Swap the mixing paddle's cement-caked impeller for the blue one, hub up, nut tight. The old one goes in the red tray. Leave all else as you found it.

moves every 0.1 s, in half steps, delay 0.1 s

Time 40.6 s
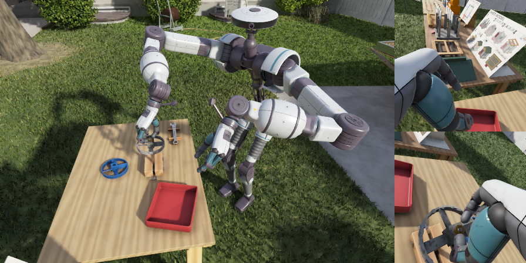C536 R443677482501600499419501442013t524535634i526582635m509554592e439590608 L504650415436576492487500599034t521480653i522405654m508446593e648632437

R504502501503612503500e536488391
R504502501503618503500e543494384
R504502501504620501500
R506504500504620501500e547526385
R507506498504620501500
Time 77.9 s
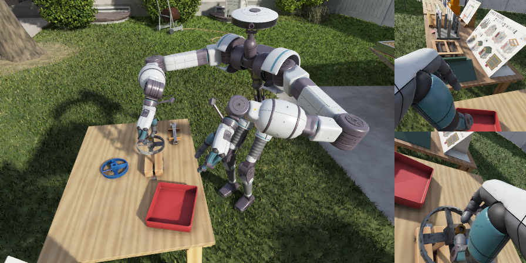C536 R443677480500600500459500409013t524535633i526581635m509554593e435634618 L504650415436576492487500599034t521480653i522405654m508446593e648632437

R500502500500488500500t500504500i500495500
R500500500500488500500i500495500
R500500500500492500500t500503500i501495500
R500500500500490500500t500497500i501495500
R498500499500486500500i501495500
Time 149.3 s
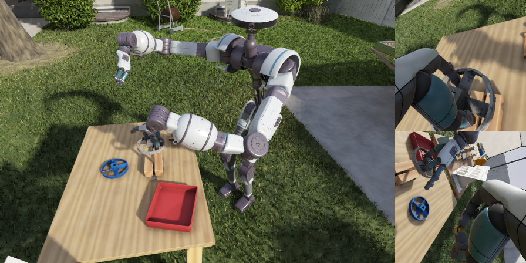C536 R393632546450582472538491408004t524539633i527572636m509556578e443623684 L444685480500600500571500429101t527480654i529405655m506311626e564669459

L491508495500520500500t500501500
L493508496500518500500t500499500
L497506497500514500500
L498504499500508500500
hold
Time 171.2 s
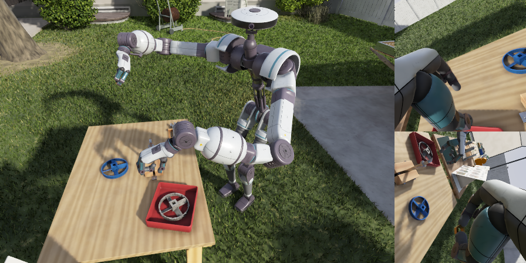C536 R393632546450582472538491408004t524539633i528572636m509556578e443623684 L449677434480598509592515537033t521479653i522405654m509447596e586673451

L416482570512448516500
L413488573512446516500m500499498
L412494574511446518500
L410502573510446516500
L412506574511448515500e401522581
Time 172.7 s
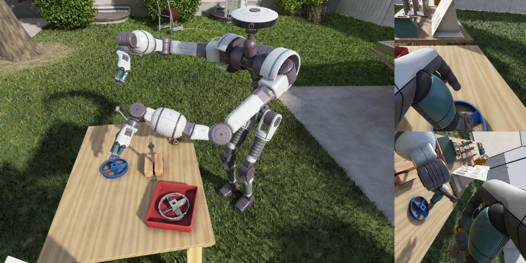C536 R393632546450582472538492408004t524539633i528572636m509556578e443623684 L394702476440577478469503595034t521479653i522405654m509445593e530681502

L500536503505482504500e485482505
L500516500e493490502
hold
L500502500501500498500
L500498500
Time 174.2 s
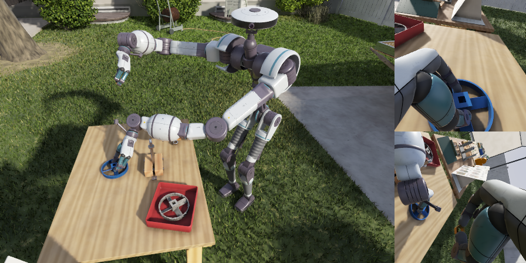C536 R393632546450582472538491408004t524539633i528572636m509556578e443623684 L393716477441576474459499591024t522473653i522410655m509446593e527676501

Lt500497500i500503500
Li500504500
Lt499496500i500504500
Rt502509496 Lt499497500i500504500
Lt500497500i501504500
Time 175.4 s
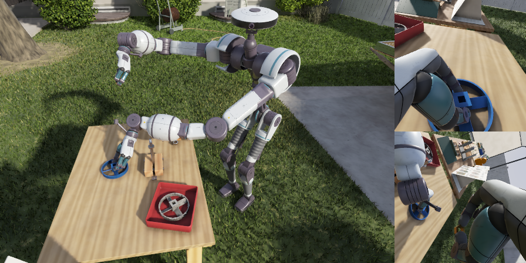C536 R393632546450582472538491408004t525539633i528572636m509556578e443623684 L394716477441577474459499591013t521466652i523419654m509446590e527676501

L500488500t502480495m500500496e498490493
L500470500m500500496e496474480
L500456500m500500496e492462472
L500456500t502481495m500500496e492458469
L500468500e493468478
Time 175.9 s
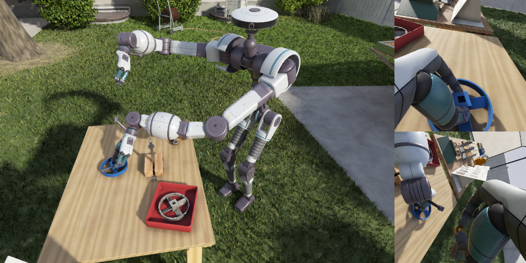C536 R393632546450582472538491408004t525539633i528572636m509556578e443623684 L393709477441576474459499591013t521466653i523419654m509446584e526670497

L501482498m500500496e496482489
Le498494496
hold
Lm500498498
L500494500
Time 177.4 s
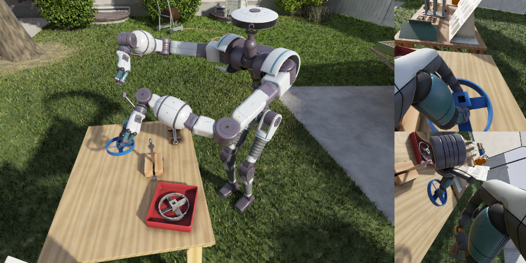C536 R393632546450582472538491408004t525539633i528572636m509556578e443623684 L413670478438577482471499596014t521466653i523419654m509444579e539660473

L598440503500512500500e567498439
L609466502500514500500e579510439
L612492502501512498500e587520446
L604506503501510498500e583522453
L580514503501508498500e566520467
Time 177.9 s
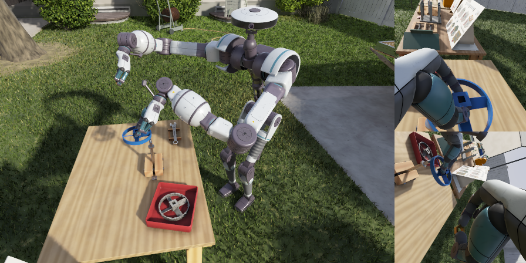C536 R394632546450582472538491408004t525539633i528572636m509556578e443623685 L439662479436576488480499598014t521466653i523419654m509444579e558662459

L554514502e545516478
L526506501
L509502502
hold
hold
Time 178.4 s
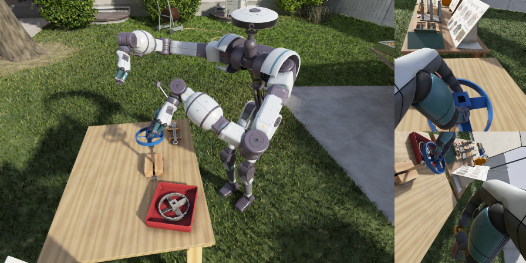C536 R393632546450582472538491408004t525539633i528572636m509556578e443623684 L446663480436576489483499598014t521466653i523419654m509444579e564664456

L500500500
L499506502
L497514503500498500500
L497520503t504481495
L499522502
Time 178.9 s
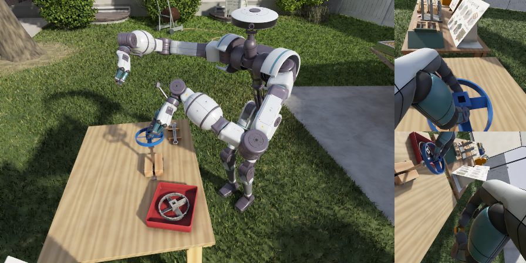C536 R393632546450582472538491408004t525539633i528572636m509556578e443623684 L445666480437577489482499598014t521466653i523419654m509444579e564665457

L500524500
L502524501
L502520501
L500516500e507502498
L500510500
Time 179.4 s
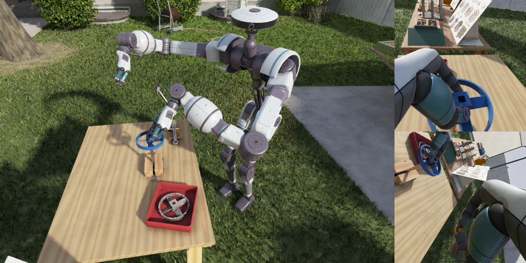C536 R393632546450582472538491408004t525539633i528572636m509556578e443623684 L445671480437577489482499598014t522466653i523419654m509444579e565668457

hold
hold
hold
hold
L500508500
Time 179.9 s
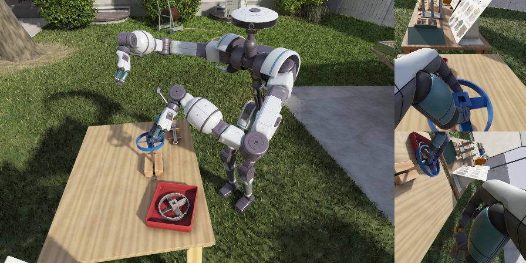C536 R393632546450582472538491408004t525539633i528572636m509556578e443623684 L445672480437577489482499598014t522466653i523419654m509444579e566668457

L500518500
L500526500
L500524500
L500520500
L500516500
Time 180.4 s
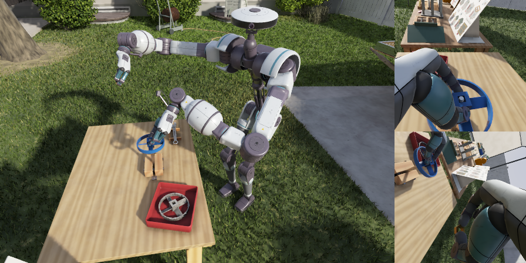C536 R393632546450582472538491408004t525539633i528572636m509556578e443623684 L445677480437577489482499598014t522466653i523419654m509444579e567671458

hold
L500504500
hold
hold
L498504499t501490498i502510498
Lt499500500i500500501
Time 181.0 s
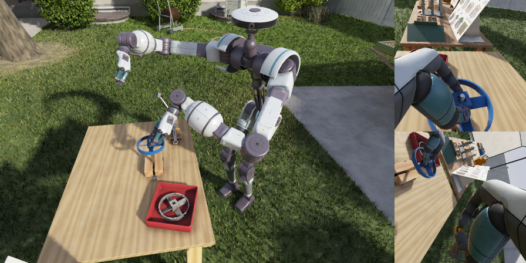C536 R394632546450582472538491408004t525539633i528572636m509556578e443623684 L446678480436576489482499598014t522466653i523419654m509444579e568671458

Lt500501500i500499500
R500502497500498500500 L497502500
R508506488503490497500 L499484502t500501500i500500499e495486496
R517514475504478493500 L501462498t500501500i500499500e491478492
R531522455508462491500 L516436485t500505500i499496500m500500501e500468482
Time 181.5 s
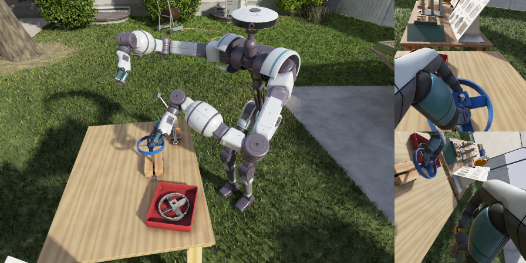C536 R395633544452583471542492409004t525539633i528572636m509556578e442624682 L445676480437577489482499598017t522468653i523417654m509444579e567669457

R542534439510450488500 L535428469500498500500t500508500i499491500m500501506e517468475
R551536425515442486500 L562438447500494500500t500510500i499490500m500500507e546472466
R555538421517438486500 L579460433500494500500i499492500m500500507e572480459
R558542418519436487500 L590478424501494498500m500500507e588488457
R558540418519436490500 L591476423500494500500m500501506e594486459
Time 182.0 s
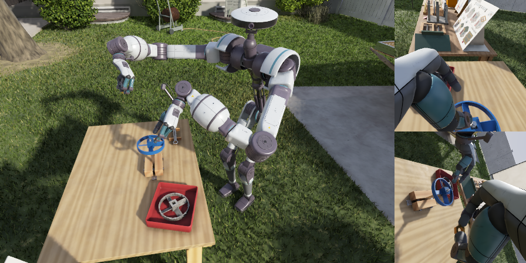C536 R409643527480591463580494441004t525539633i528572636m509556578e435628657 L461662468437576486478499598033t522479653i522405654m509445587e579663449

R558540418521436491500 L592476424500492500500m500501505e595484464
R557538419521438494500 L591476426500492500500e597482468
R558540418523438498500 L591478426500492500500e599480472
R559540416523436501500 L591476426500492500500m500500501e602476474
R561540415523436504500 L591476426500492500500e603474479
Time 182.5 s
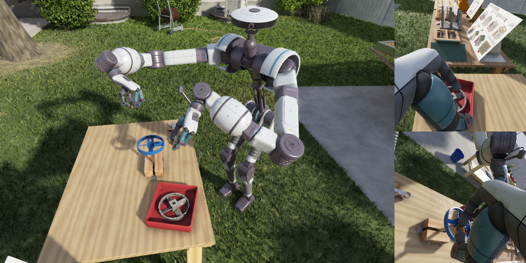C536 R422652509500596472599496485004t525539633i528572636m509556578e434627618 L481657451438576482472499596033t522479653i521405654m509446592e604659441

R561542415523436504500 L591478426501494498500e604470484
R562544416522438508500e548458338 L591478426500494497500e608468488
R564544418522438511500e559436347 L591476426498492499500e609464494
R560542425519440514500e566430356 L589478429500492500500e606464497
R555542431518444513500e573440367 L583478435500494500500e601464503
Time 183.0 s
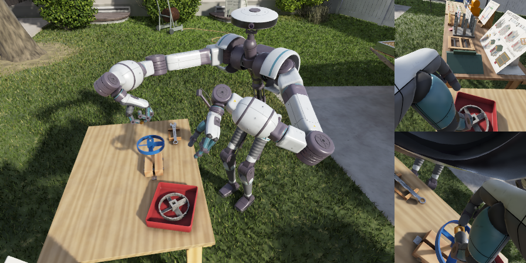C536 R439663488505600493590498543004t525539633i528572636m509556578e447617579 L506650431440577478466500594033t522479653i521405654m509446593e631651438

R542534446512456510500e565452398 L564482447500496500500e580470503
R527524463508468509500e549462431 L543488463500496500500e554478505
R510512485e523478467 L520494483
hold
R496500502
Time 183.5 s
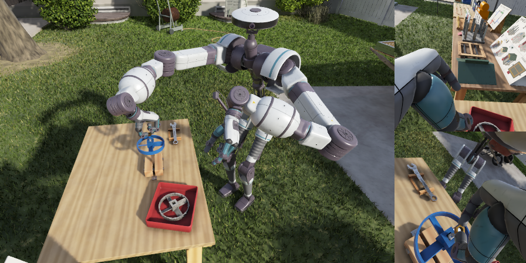C536 R445669480500600500578500563004t525539633i528572636m509556578e457610564 L516648422440577477463500593033t522479653i521405654m509446593e643646439

hold
hold
hold
R503500500
R501500498 L501500498
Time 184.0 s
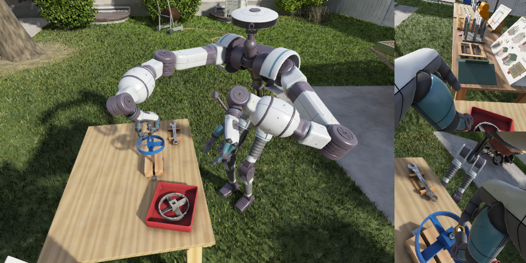C536 R445669480500600500578500562004t525539633i528572636m509556578e457609564 L516648422440577477463500593033t522479653i521405654m509446593e643646439

hold
R501500498
hold
hold
hold
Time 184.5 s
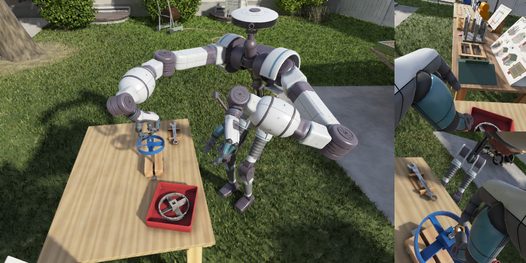C536 R445669479500600500578500562004t525539633i528572636m509556578e457610563 L516648422440577477463500593033t522479653i521405654m509446593e644646439

R499512502500498500500
R499524502
R500532500
R498530499
R498524499
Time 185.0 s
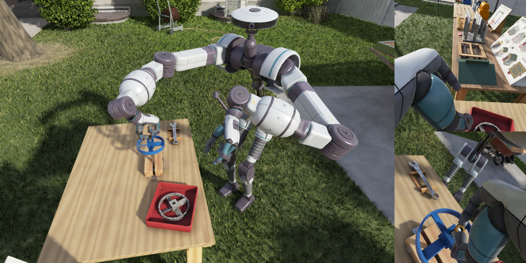C536 R445674480500600500578500563004t525539633i528572636m509556578e457613563 L516648422440577477463500593033t522479653i521405654m509446593e644646439

R500518500
R500508500500508503500
R497506500502518501500t501509496i501490495
R496506499500532500500e486500519
R496506499498544499500
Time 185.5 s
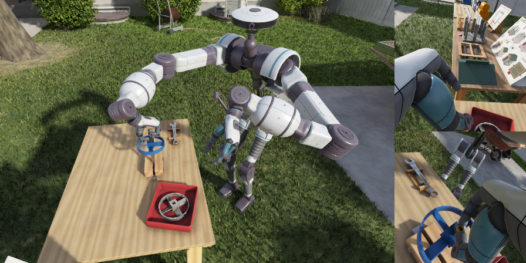C536 R445676479499600500586501551004t525540632i527573636m509556578e456614565 L516648422440577477463500593033t522479653i521405654m509446593e644646439

R496506499498562499500t502509497
R494506498498580499500e454508568
R491506498498598499500
R491506498498612499500e436496622
R492506501497620497500e437486633
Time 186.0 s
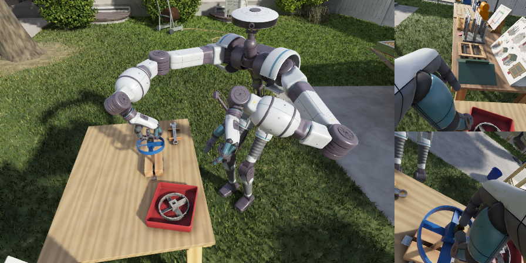C536 R444676479498600501599502486004t525540632i527573636m509556578e445614584 L517648422440577477463500593033t522479653i521405654m509446593e644646439

R492504501497620497500
R493504502497610497500e462468623
R495504503497602497500
R496504502496590499500e487440579
R497504503496580499500e498426557
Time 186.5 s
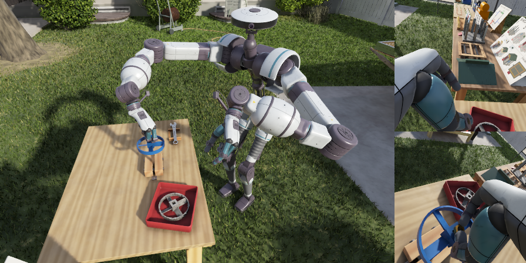C536 R443676479499600502549502413004t525540632i527573636m509556578e436603610 L516648422440577477463500593033t522479653i521405654m509446593e644646439

R497504503496570499500
R497504503496566499500e517408514
R499506502497560500500
R500506500500556500500e539390476 Le500502500
R502506501500552500500
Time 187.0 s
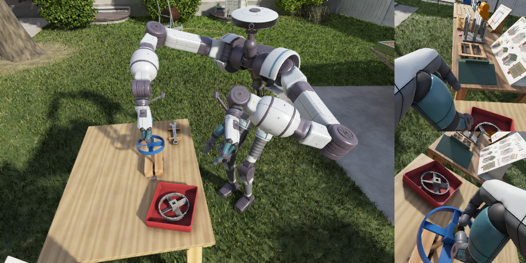C536 R443676480500600500496500400004t524540632i527572636m509556578e441580612 L516648422440577477463500593033t522479653i521405654m509446593e644646439

R502506501500552500500e541416464
R500506503500554500500e524456478
R500506503500558500500e504498490
R500506503499562502500e490528494
R500504503499564502500e480552496
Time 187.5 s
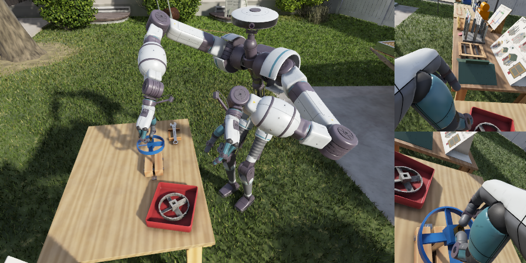C536 R442676481500600500451500413004t524540632i527573636m509556578e446572608 L517648422440577477463500593033t522479653i521405654m509446593e643646439

R503504503502576501500
R503504503500592500500
R504504501502606501500
R506504502502614501500e542494394
R504504501502618501500
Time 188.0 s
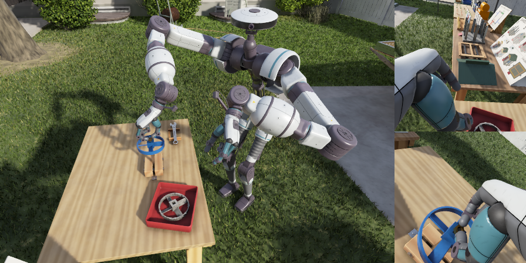C536 R443676482501600499403501474004t525540633i527572636m509556578e449576594 L517648422440577476463500593033t522479653i521405654m509446593e643647439

R506504500502620501500e538534392 Le502496501
R506504500503620500500
R505504497503620500500
R505504497504600501500
R503504497504556501500
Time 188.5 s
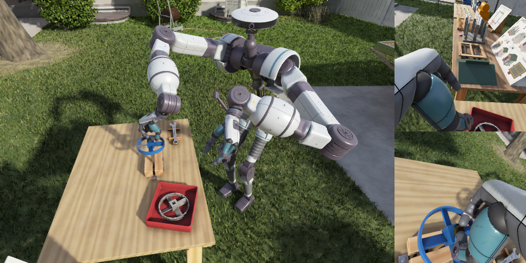C536 R444676482500600499425501566004t524540633i527572636m509556578e456586572 L516648422440577476463500593033t522479653i521405654m509446593e643646439

hold
hold
hold
Rt501507498i501492496
R498506496t501503499i501497498
R498506496501498498500t500499500i500501500
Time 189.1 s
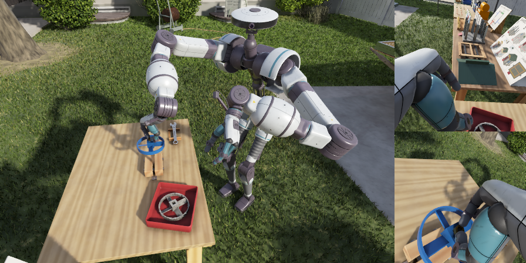C536 R445676482499600500431500572004t524540633i527573636m509556578e458587570 L517648422440577476463500593033t522479653i521405654m509446593e643646439

R497506497501492498500
R497504497500478500500i500501500
R498502499500460500500t501498500i500501500
R497498500500428500500t500496500i499503500e477472551
R496496502500402500500t500492501i499508499m500499504e467462577
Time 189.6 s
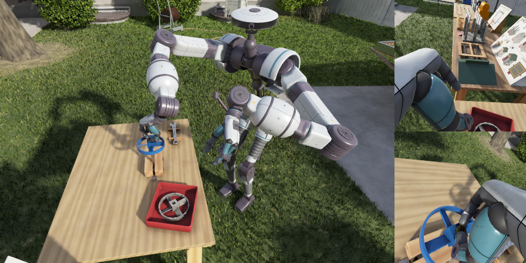C536 R444677481500600500414500550008t524537632i526576636m509556578e455585575 L516648422440577477463500593033t522479653i521405654m509446593e643646439

R496496502500388500500t500494501i499509499m500500507e461464593
R497496500498386499500t500498500i499505499m500500507
R496498499498384499500t500502500i500501500m500500508e454490611
R496500499498384499500m500499506
R496500499498390499500i500499500m500499506e462512602
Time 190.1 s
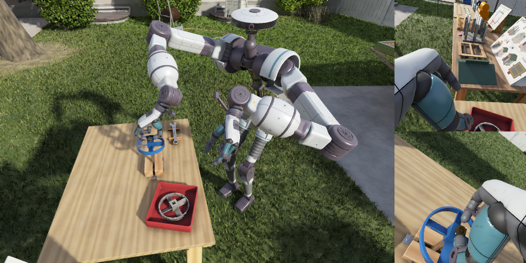C536 R443676481499600501406500465015t524533633i526583635m509555588e445580598 L516648422440577477463500593033t522479653i521405654m509446593e643646439

R498502499498396499500e469514587
R497498497497408497500e481504568
R498500496497422497500
R498500496497432497500e487518534
R497502497498436499500
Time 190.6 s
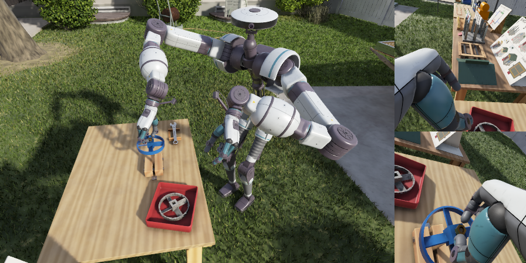C536 R443676481499600501465501406014t524534633i526582635m509554592e440582613 L516648422440577477463500593033t522479653i521405654m509446593e644646439

R497500497498440499500e479558524
R497500497500442497500e473588525
R497502497500442497500
R497502500500440497500
R500498497500434497500
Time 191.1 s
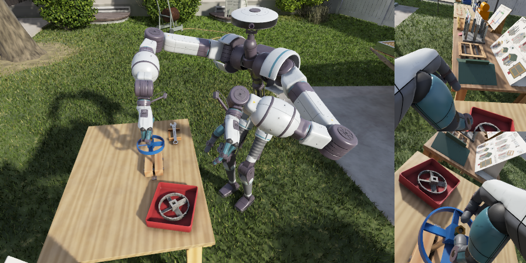C536 R443677480499600500511501401014t524534633i526582635m509554592e436600616 L516648422440577477463500593033t522479653i521405654m509446593e643646439

R501500498500430497500e496572470
R503504497501426498500
R503502497501418498500
R503504497503408500500e519550414
R503504497503396500500
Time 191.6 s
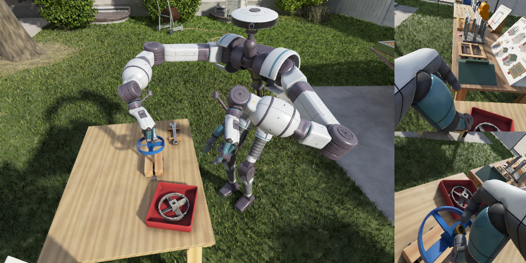C536 R443676480499600499568500427014t524534633i526582635m509554592e437616605 L516648422440577476463500593033t522479653i521405654m509446593e643646439

R505502497503388500500e545518369
R507504498503386500500
R507502498504386501500e566494364
R506502500504416501500
R503498500506458502500 L500500500
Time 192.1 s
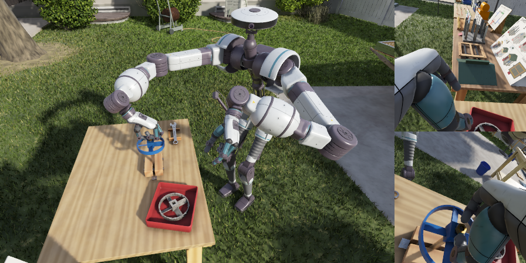C536 R445677479501600498598499518014t524534633i526582635m509554592e449619576 L516648422440577476463500593033t522479653i521405654m509446593e643646439

hold
R500500503
hold
hold
hold
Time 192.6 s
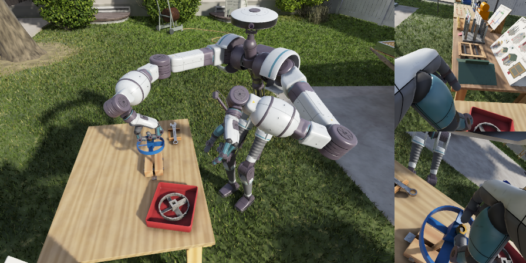C536 R444677480500600500598500522014t524534633i526582635m509554592e450618574 L516648422440577476463500593033t522479653i521405654m509446593e643646439

R498502499
hold
hold
hold
hold
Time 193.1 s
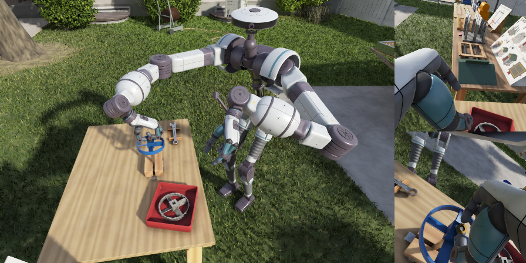C536 R444677480500600500598500522014t524534633i526582635m509554592e450618573 L516648422440577477463500593033t522479653i521405654m509446593e643646439

R502500501500490500500i500499500
R502500501498482499500t500503500i500496500
Rt500504500i500495500
R501500498500498500500t500504500i501495500
R500500500502510501500i501495500
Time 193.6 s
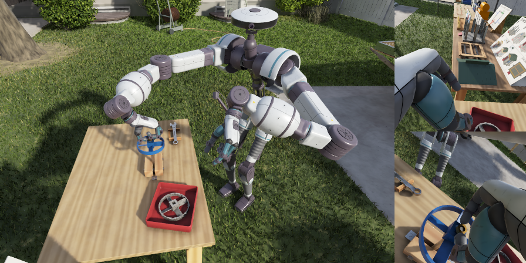C536 R445677479500600500596500529007t524538633i526577635m509554592e451619572 L516648422440577477463500593033t522479653i521405654m509446593e643646439

R500500500500518500500t500502500i501495500
R497500500500536500500t500502500i500495500e480498538
R497500500499556502500t500498500i500499500
R494500500499584502500t500502498i500497498m500500499e451498593
R494502500498602499500t501506497i501493496m500499496
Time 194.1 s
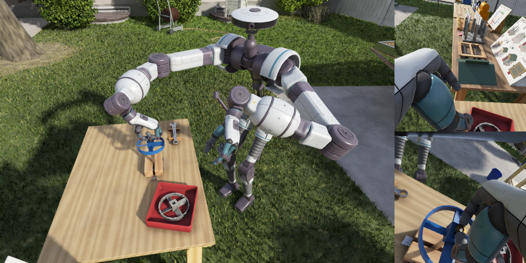C536 R444677479498600501598502482005t524539633i527574635m509554592e445618583 L516648422440577477463500593033t522479653i521405654m509446593e644646439

R492500501497612497500t502510496i502491495e448490630
R493498502496610499500m500500496
R495496503496602499500t501509497i502490496m500500496e468464613
R497498503494592498500m500500496
R497498503494584498500m500500496e488442572
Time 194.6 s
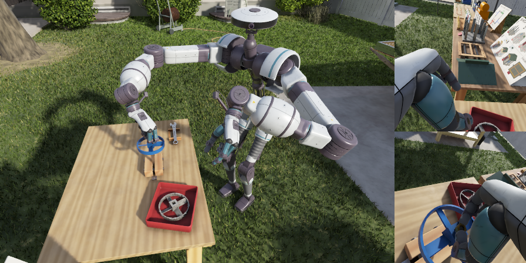C536 R443677480499600501549501413003t524541632i527573636m509554585e436612609 L516648422440577477463500593033t522479653i521405654m509446593e644646439

R499498502496574499500i502489495m500500496
R499498502497566500500
R499498502497564500500m500500496
R500498503497562500500e513420506
R500498503497560500500
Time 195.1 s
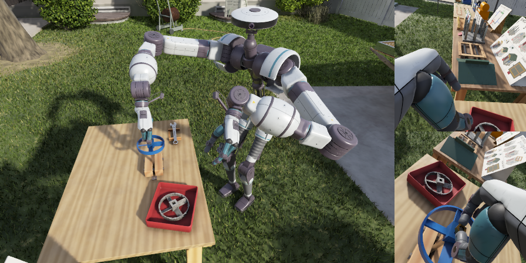C536 R443677480500600500495500400003t524540633i528573636m509554580e437595616 L516648422440577477463500593033t522479653i521405654m509446593e644646439

R502498501500558500500i501490494m500502499e514448491
R502500501500558500500
R502500501500564500500
R502498501499572502500
R502498501499578502500e515478458
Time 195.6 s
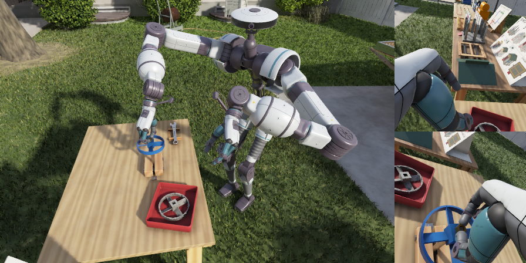C536 R443678481501600500448500414004t524540633i527573636m509556579e439586612 L516648422440577477463500593033t522479653i521405654m509446593e643646439

R502498501500588503500
R502498501502602501500e531480413
R504498501502612501500e539480397
R504496501502616501500
R503498500502616501500e545508388
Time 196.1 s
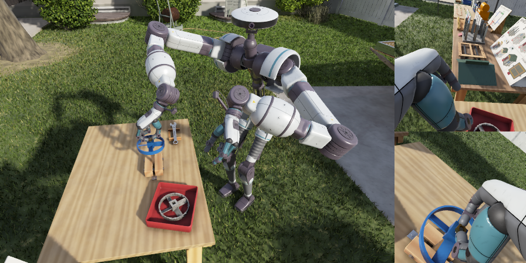C536 R443678482501600499401500484004t524540633i527573636m509556579e446582593 L516648422440577477463500593033t522479653i521405654m509446593e643646439

R504496498503616500500
R504496498503616500500e545526399
R504498498504614498500
R503498497504584501500
hold
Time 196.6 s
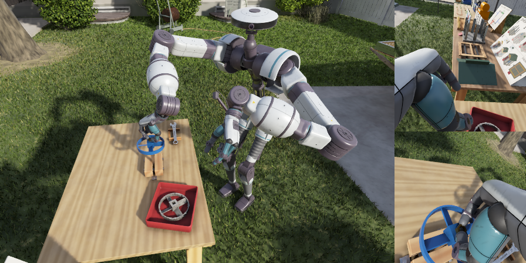C536 R444678482500600498428501569004t523540633i527573636m509556579e455590572 L516648422440577476463500593033t522479653i521405654m509446593e643647439

R500496500503510500500
hold
hold
Rt502506498i501493496
Rt500501499i500498499
R500496500501496498500t500499500i500501500
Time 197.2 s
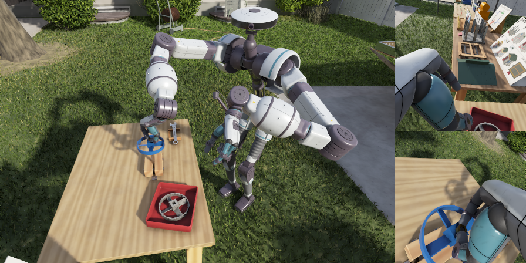C536 R444677482499600499431500572004t523540633i527573636m509556579e456590570 L516648422440577477463500593033t522479653i521405654m509446593e643646439

R500498500501490498500e502492501
R500498500501478498500t500499500i500501500
R499498502500460500500i500501500
R497500503500430500500t500496500i499504500e478470550
R496498502500402500500t501494501i499507499m500499505
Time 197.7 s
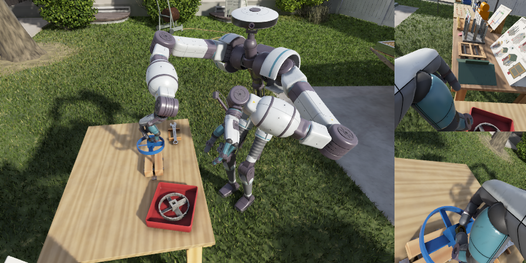C536 R444677482500600500418500557007t523538633i527575636m509556579e454587575 L516648422440577477463500593033t522479653i521405654m509446593e644646439

R494494500500386500500m500500507e460466595
R496498502500382500500t501498500m500500507
R497498500497382500500t501501500m500500507e455490612
R497500497497382500500m500499506
R497498497498388499500m500499505e462514605
